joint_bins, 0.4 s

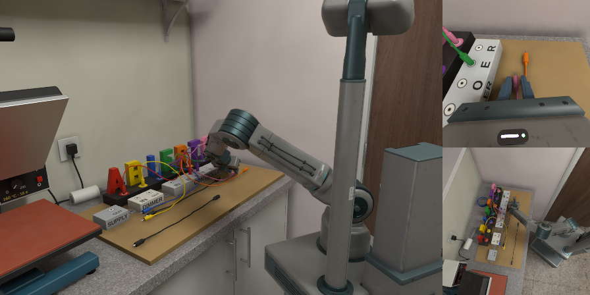R joints 112 -54 118 101 -5 30 -101, 638 111 42, 51 -57 -64, -74 -67 0, 20. Torso joints 489. Base. Camera -652 690 568, 89 -36 -29, -38 -92 -2

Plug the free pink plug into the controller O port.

130 125 130 128 129 126 129 46 128 128 128 128
